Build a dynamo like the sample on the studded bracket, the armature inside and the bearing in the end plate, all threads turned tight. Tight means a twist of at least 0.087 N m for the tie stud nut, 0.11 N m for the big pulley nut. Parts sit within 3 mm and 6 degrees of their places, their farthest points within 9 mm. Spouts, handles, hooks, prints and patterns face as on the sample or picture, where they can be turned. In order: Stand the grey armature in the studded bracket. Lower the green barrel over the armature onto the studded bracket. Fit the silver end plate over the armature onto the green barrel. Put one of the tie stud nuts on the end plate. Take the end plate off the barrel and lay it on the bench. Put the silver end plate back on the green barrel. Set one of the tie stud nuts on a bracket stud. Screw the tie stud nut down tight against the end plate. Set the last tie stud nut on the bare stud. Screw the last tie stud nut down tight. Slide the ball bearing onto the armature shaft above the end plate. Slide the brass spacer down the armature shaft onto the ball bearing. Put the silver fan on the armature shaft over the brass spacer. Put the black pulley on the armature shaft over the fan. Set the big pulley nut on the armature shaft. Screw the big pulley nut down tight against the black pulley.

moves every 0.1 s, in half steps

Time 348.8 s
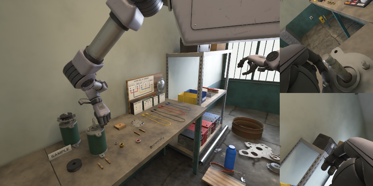C517 R646539445493565576494424565036t515522624i523573626m505573625r489540566l473538559e627552321 L437608423500600500426500568001t515466608i522444609m505456572r489460564l473462557e441523376

L498498504500390500500t501495498i500504498m500500502r500500502l500500502
L498498504499424498500t501493498i500505498m500500499r500499500l500501500
L499500503501464497500i500505498m500500497r500500498l500500498
L501500502t501494498i500506497r500500497
L501500502502512499500m500500497r500500497l500500498
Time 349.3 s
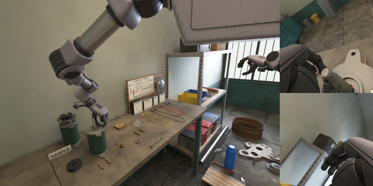C517 R646539445493565576494424565036t515522624i523573626m505573625r489540566l473538559e627552321 L437608424500600500404500528000t515464608i522445609m505456570r489460562l473462556e432513372

L502500499500534500500t501493497i499507496m500500497r500499497l500499498
L502502499500566500500t501492497i499508496m500500497
L502502496500598500500
L502502496500618500500t501491496i499509495m500500498r500499498l500499498
L501502495500624500500t502490495i499510494m500499498
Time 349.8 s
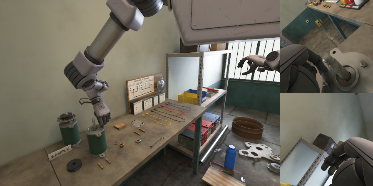C517 R646539446493565576494424565036t515522624i523573626m505573625r489540566l473538559e627552321 L437608423501600500449500586000t515464608i522445609m505456566r488458558l472461553e441523376

L502502496500596500500t501495498i500505497m500500499r500500499l500500499
L502502499498536501500t501500500i500499500m500500501r500501501l500501501
L500502500498470501500
L501502502500416500500t500501500
L499500503500386500500t500502500i500499500
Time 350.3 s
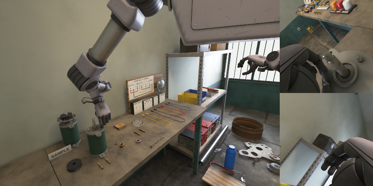C517 R646539446493565576494424565036t515522624i523573626m505573625r489540566l473538559e627552321 L437608423500600500442500581000t515465608i522444609m505456566r488459559l473461554e443526376

L498500504500374500500t500502500i500498500
L498500504500392500500t501495498i500504498m500501507r500501506l500501505
L497498502499428498500t501493498i500505498m500501505r500501505l500501503
L500498500501464497500m500500502r500500502l500500501
L500500500502490499500t501496499r500499498
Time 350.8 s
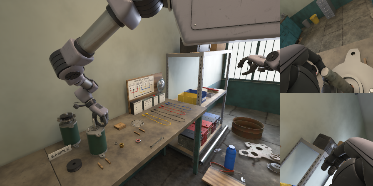C517 R646539445493565576494424565036t515522624i523573626m505573625r489540566l473538559e627552321 L437608424500600500404500528000t515464608i522445609m505457571r489459563l473462557e433514372

L502500499500512500500t501495498i500505497m500500498l500499498
L502500499500534500500t501494498m500500498r500500498
L502502499500564500500t501493497i500506497m500500498r500500498
L502502496500598500500
L502502496500618500500t501492496i499508496m500499498r500499498l500500498
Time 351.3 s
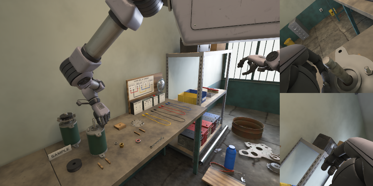C517 R646539446493565576494424565036t515522624i523573626m505573625r489540566l473538559e627552321 L437608423501600500432500573000t515464608i522445609m505456568r488459560l473461555e438521375

L501502495500626500500
L501502495500592500500t501496498i500504498m500500499l500500499
L501502497498534501500t501500500i500499500m500501501r500501501l500500501
L500502500498468501500l500500502
L501502502500416500500t500501500i500498500
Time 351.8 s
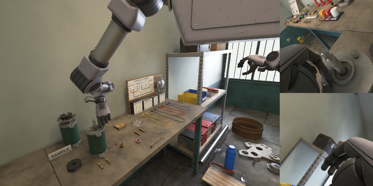C517 R646539446493565576494424565036t515522624i523573626m505573625r489540566l473538559e627552321 L437608423501600500460500592000t515464608i522444609m505457568r488459560l473461555e446528376

L499500503500412500500i500498500
L498498501500448500500t500502500i500498500
Lt500502500i500497500m500500501
L500500500500498500500m500500503r500500503l500501502
Lm500500505r500501505l500501503
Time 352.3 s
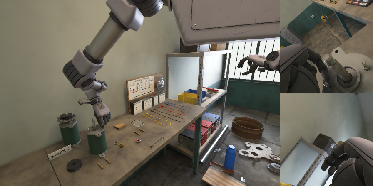C517 R646539445493565576494424565036t515522624i523573626m505573625r489540566l473538559e627552321 L437608423500600500433500574003t515467608i522440609m505457570r489459562l473462556e440523376

L500500500l500501503
L501500502500474500500m500500503r500500503l500500502
L499500503500426500500
L497500502500408500500t501496500i500503500m500500501r500500501l500500501
L496498500500428500500t501495500i500505500
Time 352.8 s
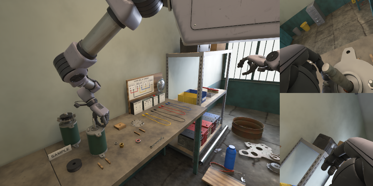C517 R646539445493565576494424565036t515522624i523573626m505573625r489540566l473538559e627552321 L436608424500600499407500536001t515465608i522442609m505457574r489460566l473462559e435516373

L501500502502464499500
Lt500501500i500505500
L502502499502512499500t500500499i500501499
L502502499500536500500t500497498i500503498m500500499r500500499l500500499
L501502497500564500500m500500497r500500497l500500498
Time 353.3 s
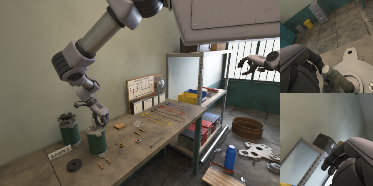C517 R646539445493565576494424565036t515522624i523573626m505573625r489540566l473538559e627552321 L437608424500600500410500543000t515464608i522445609m505457573r489460565l473462559e434515372

L501502497500596500500t501495499i500504499l500500497
L500502496500618500500t501495498i500504498m500500497r500500497
L501502495498628501500t501494498i499505498m500500497r500499498l500499498
L500502496498594501500t501497499i500503499m500500499r500500499l500500499
L501500497498534501500t501500500i500500499m500500502r500500501l500500501
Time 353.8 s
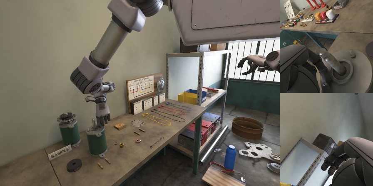C517 R646539446493565576494424565036t515522624i523573626m505573625r489540566l473538559e627552321 L437608423501600500475500597000t515464608i522445609m505457569r489460562l473462556e446529376

L500502500499470503500t500501500i500499500
L501502502501418502500i500498500
L499502503500386500500t500502500r500500501
L498500504499372498500i500498500
L498498504499392498500t501499500i500503500m500500503r500500503l500500502
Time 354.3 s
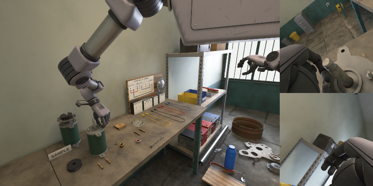C517 R646539445493565576494424565036t515522624i523573626m505573625r489540566l473538559e627552321 L437608423500600499413500549001t515466608i522443609m505457572r489460563l473462557e438520374

L497498502502428499500i499504500
L499498503502462499500t500499500i499505500
L499500503502488499500t500498499i500502499
L501500502502512499500t501495498i500503497m500500498r500500499l500500499
L500500500500536500500t501494498i500504497m500500497r500500497l500500498
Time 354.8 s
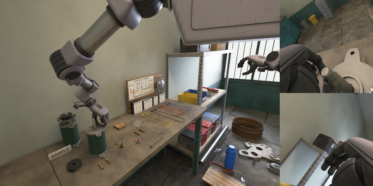C517 R646539445493565576494424565036t515522624i523573626m505573625r489540566l473538559e627552321 L437608424500600500406500533000t516465608i522445609m505457573r489460565l473462558e433514372

L501500497500564500500m500500497
L501502497500596500500m500500497r500500497l500500498
L501502495500618500500i500506497m500500497r500500497l500500498
L501502495498628501500t501494498m500500497l500500498
L500500496498596501500t501497499i500503499m500500499r500500499l500500499
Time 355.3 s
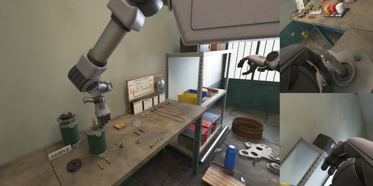C517 R646539446493565576494424565036t515522624i523573626m505573625r489540566l473538559e627552321 L437608423500600500468500595000t515464608i522445609m505457568r489460561l473462555e444527376

L501500497498536501500t501500500i500499500m500500502r500500502l500500501
L500502500500470500500t500500499
L499502503500416500500t500501500i500498500
L498502504500384500500i500498500
L498500504500374500500t500502500i500498500
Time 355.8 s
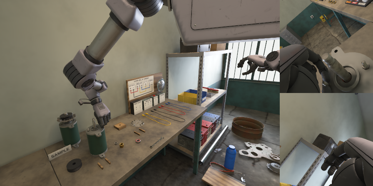C517 R646539445493565576494424565036t515522624i523573626m505573625r489540566l473538559e627552321 L437608424500600500425500567001t515465608i522443609m505457571r489460563l473462556e441523376

L499498503500392500500t500499500i500501500m500500504r500500503l500500503
L498498501499426498500t501494498i500505498m500500502r500500502l500500502
L499498503501462497500m500500499r500500499l500500499
L500500500502488499500m500500497
L500500500502514499500m500500497
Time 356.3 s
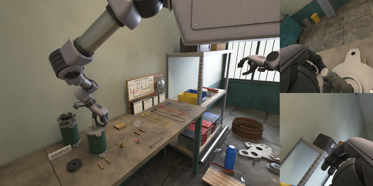C517 R646539445493565576494424565036t515522624i523573626m505573625r489540566l473538559e627552321 L436608424500600500404500528000t515464608i522444609m505457571r489460563l473462556e432513371

L502500499500536500500i500504498m500500498r500499498l500500499
L502502499500564500500t501495498i500505498m500500498l500499499
L502502496500596500500t501494497i500506497m500500498r500499498l500499498
L501502495500616500500t501493497m500499498r500500498
L501502495500626500500i499507496m500499498l500500498
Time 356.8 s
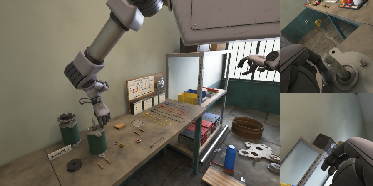C517 R646539446493565576494424565036t515522624i523573626m505573625r489540566l473538559e627552321 L437608423501600501449500586000t515464608i522444609m505456567r488459560l473461554e441524376

L500502496498592501500t501496498i500504498m500500499l500500499
L501502497498534501500t501500500i500499500m500501501r500500501l500500501
L500502500498470501500
L500502500501416502500t500501500
L501500502500412500500t500502500i500498500
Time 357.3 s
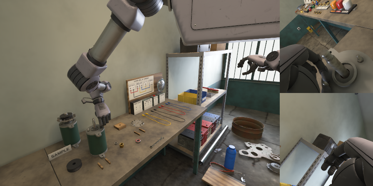C517 R646539446493565576494424565036t515522624i523573626m505573625r489540566l473538559e627552321 L437608423499600500443500582000t515465608i522443609m505457568r488459560l473461555e444526376

L498498501500448500500i500498500
Lt500502500i500498500
Lt500501500i500498500m500500502r500500502l500501501
Lm500500504r500501504l500501503
L500500500500492500500m500500505r500501504l500501503
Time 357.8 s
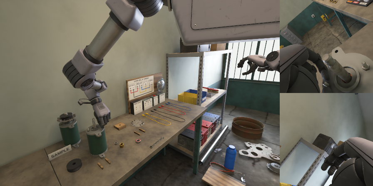C517 R646539445493565576494424565036t515522624i523573626m505573625r489540566l473538559e627552321 L437608423500600500432500573003t515467608i522441609m505457571r489459563l473462557e440523376

L500500500500480500500r500501503l500500503
L498500501500460500500l500500502
L498500501500438500500m500500501r500500501
L498498504500434500500
L498498501501448497500
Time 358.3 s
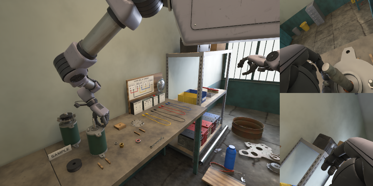C517 R646539445493565576494424565036t515522624i523573626m505573625r489540566l473538559e627552321 L436608424499600499408500538003t515467608i522440609m505457574r489460566l473462559e435516373

L501500502501468497500t501497500i500503500
L500500500502486499500t500495500i499504500
Li499504500
Lt500501500i500504500
L502500499500500500500t500501500i500501500
